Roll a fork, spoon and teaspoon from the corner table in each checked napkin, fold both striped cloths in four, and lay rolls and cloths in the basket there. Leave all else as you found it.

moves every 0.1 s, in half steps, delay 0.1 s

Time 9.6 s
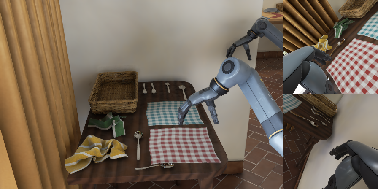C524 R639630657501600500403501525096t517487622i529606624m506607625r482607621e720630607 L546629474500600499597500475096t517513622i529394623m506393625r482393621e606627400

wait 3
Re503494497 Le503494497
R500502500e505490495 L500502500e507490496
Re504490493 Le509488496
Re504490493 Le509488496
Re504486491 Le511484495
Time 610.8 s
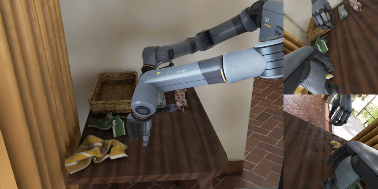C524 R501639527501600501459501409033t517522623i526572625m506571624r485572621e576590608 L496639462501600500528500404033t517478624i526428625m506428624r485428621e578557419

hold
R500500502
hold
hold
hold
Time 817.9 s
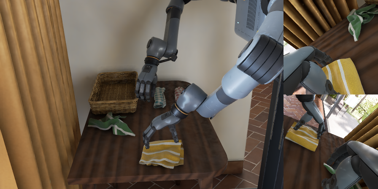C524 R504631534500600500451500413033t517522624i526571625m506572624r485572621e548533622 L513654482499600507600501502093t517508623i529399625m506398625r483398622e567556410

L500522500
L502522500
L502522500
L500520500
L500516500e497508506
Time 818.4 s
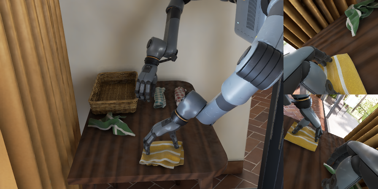C524 R504631534500600500451500413033t517522624i526571625m506572624r485572621e548533622 L513660482499600507600501502093t517508623i529399625m506398625r483398622e567560412

L500510500e496502504
Le498502502
hold
hold
L484504498500498502500
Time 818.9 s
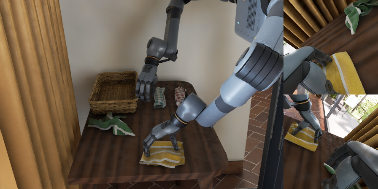C524 R504631534500600500451500413033t517522624i526571625m506572624r485572621e548533622 L513662482499600507600501501094t516509623i529399625m506398625r483398622e567561413

L465504496500496502500t501499501
L455502495500496502500
L453502495500496500500t500496501m500501500r500501499
L453502495500496500500t500489503i500505501m500504500r501506499e480498516
L455502495500496502500t500483504i499509502m500506500e480498518
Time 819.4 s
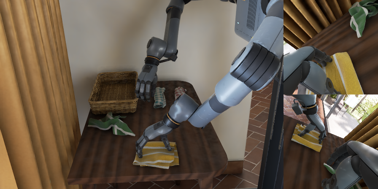C524 R504631534500600500451500413033t517522624i526571625m506572624r485572621e548533622 L504662482499600507600501504095t517511622i529399625m506399625r483399621e564561415

L455502495498496502500t500487503i500506501r500504500
L455502495498496502500t500493502i500502500m500501500r500503500
L455504495500496502500t500498501i500498499
L455504495500496502500t500500501i500497499m500499500
L455504495498496502500t501500500i500497499m500499500
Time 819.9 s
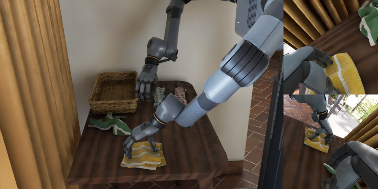C524 R504631534500600500451500413033t517522624i526571625m506572624r485572621e548533622 L493662481499600507600501508083t517504624i528406626m506404625r483406621e559561420

L455504497498496502500t500499500
L453502495500496502500r500502500e482502522
L453502495500496502500e480500522
L455502495498496502500
L457502497498496502500
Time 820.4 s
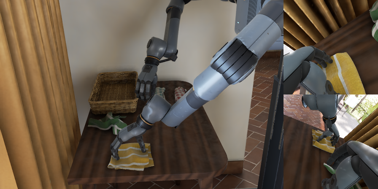C524 R504631534500600500451500413033t517522624i526571625m506572624r485572621e548533622 L481662480498600507599501511089t517508623i528403625m506403625r483408621e555561425

L455500495500496502500t500497501
L455502497500496502500
L455502495498496502500
L455500497500496502500
L455500497500496502500
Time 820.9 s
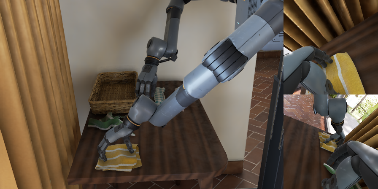C524 R504631534500600500451500413033t517522624i526571625m506572624r485572621e548533622 L469663479498600506599501515090t516509623i528403625m506403625r483408621e551562432

L455500497498496502500e484502536
L455500497498496502500e484502538
L459500497500496502500e488506536
L475500497
L492500499
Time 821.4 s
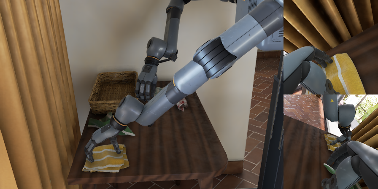C524 R504631534500600500451500413033t517522624i526571625m506572624r485572621e548533622 L457663478498600506598501519089t516508623i528403625m506403625r483408621e547563442

hold
hold
hold
L500488500t500496501i500501500m500501500
L500474500t501486503i500506501m500504500
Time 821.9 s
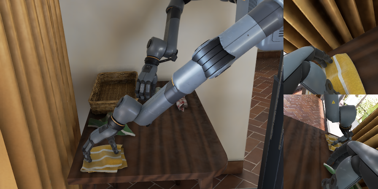C524 R504631534500600500451500413033t517522624i526571625m506572624r485572621e548533622 L456662478498600506598501519088t516508623i528403625m506403625r483408621e546563443

L500466500t501475503i499513501m500507500
L500466500t501469501i499517501m500509500
L500466500500502500500t500511497i501495498m500501500r500503500
L502468500498506500500t500516497i501494498m500504500r501509500
L506470503498516500500t500511497i500500498m500509500r501513500
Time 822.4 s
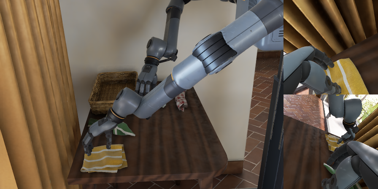C524 R504631534500600500451500413033t517522624i526571625m506572624r485572621e548533622 L456653478497600506598502518062t517490626i527412626m506410625r484410621e546557436

L513472509498526498500t500497499i499510500m500512500r501512500
L521472512496530498500t500492499i499513500m500506500r500505500e497462476
L524472515496530498500t499490500i499505500m500505500r500503500
L517484510498518498500t500490500i500505500
Lt500490499i499507499m500506499
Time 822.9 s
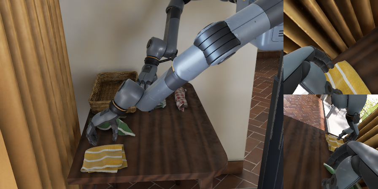C524 R504631534500600500451500413033t517522624i526571625m506572624r485572621e548533622 L460646480499600503600502496051t517489624i526422625m506421625r485422621e545549431

Lt500501500i500501500m500501500
Rt500499500i500501500m500502500r500501500 L500500500500500500500t500501500i500500501
R499500512500510500500t500498500i500502500r500502500 L507496505500506500500t500501500i500498500
R501502528500524500500 L515494510500512500500t500498500
R502504538500530500500 L520490514498516500500
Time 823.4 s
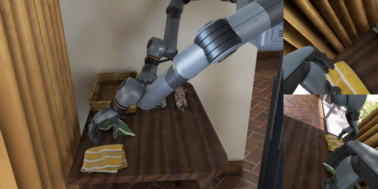C524 R504631535500600500449500414035t517521624i526572625m506573624r485573621e549534623 L461645481499600503600501491043t517484624i526424625m506424625r485423621e546548430

R501502540500532500500 L520490516498518500500
R498502538500532500500 L518490516500518500500
R498504536500532500500 L518492514500516500500
R500504534500530500500 L520492514500516498500
R500502536500530500500 L520492514498518498500
